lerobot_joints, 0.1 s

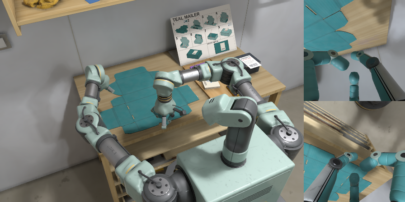R joints 95 12 -88 99 -122 113 140, 452 12 135, 0 0 -100, 0 100 0, 10, tips 0 0 147, 17 10 108, -16 9 108. L joints 87 22 -76 48 -126 71 100, 798 200 162, 59 -17 -79, 0 98 -21, 10, tips 0 0 147, 17 -10 109, -16 -10 108. Torso joints 365. Base. Camera -318 356 1061, 69 -26 -68, -39 -92 -5
{"right_j1.pos": 94.9, "right_j2.pos": 12.1, "right_j3.pos": -88.1, "right_j4.pos": 98.9, "right_j5.pos": -121.8, "right_j6.pos": 112.5, "right_j7.pos": 140.3, "right_grip.pos": 7, "right_thumb_x.pos": 0.0, "right_thumb_y.pos": -0.2, "right_thumb_z.pos": 146.6, "right_index_x.pos": 16.8, "right_index_y.pos": 9.9, "right_index_z.pos": 108.3, "right_middle_x.pos": -16.2, "right_middle_y.pos": 9.4, "right_middle_z.pos": 107.9, "left_j1.pos": 87.3, "left_j2.pos": 22.1, "left_j3.pos": -76.0, "left_j4.pos": 47.6, "left_j5.pos": -125.9, "left_j6.pos": 70.7, "left_j7.pos": 99.8, "left_grip.pos": 7, "left_thumb_x.pos": 0.0, "left_thumb_y.pos": -0.1, "left_thumb_z.pos": 146.9, "left_index_x.pos": 16.9, "left_index_y.pos": -9.7, "left_index_z.pos": 108.6, "left_middle_x.pos": -16.3, "left_middle_y.pos": -9.7, "left_middle_z.pos": 108.4, "t1.pos": 364.8, "forward.pos": 0.0, "left.pos": 0.0, "turn_left.pos": 0.0}

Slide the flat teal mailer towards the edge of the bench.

{"right_j1.pos": 94.9, "right_j2.pos": 12.1, "right_j3.pos": -88.1, "right_j4.pos": 98.9, "right_j5.pos": -121.8, "right_j6.pos": 112.5, "right_j7.pos": 140.3, "right_grip.pos": 7, "right_thumb_x.pos": 0.0, "right_thumb_y.pos": -0.4, "right_thumb_z.pos": 146.7, "right_index_x.pos": 16.1, "right_index_y.pos": 9.9, "right_index_z.pos": 108.9, "right_middle_x.pos": -15.7, "right_middle_y.pos": 9.0, "right_middle_z.pos": 108.5, "left_j1.pos": 88.0, "left_j2.pos": 22.0, "left_j3.pos": -77.1, "left_j4.pos": 46.5, "left_j5.pos": -126.2, "left_j6.pos": 71.4, "left_j7.pos": 98.1, "left_grip.pos": 7, "left_thumb_x.pos": 0.0, "left_thumb_y.pos": 0.1, "left_thumb_z.pos": 147.0, "left_index_x.pos": 17.0, "left_index_y.pos": -9.7, "left_index_z.pos": 108.5, "left_middle_x.pos": -16.3, "left_middle_y.pos": -9.8, "left_middle_z.pos": 108.3, "t1.pos": 364.8, "forward.pos": 0.0, "left.pos": 0.1, "turn_left.pos": 0.0}
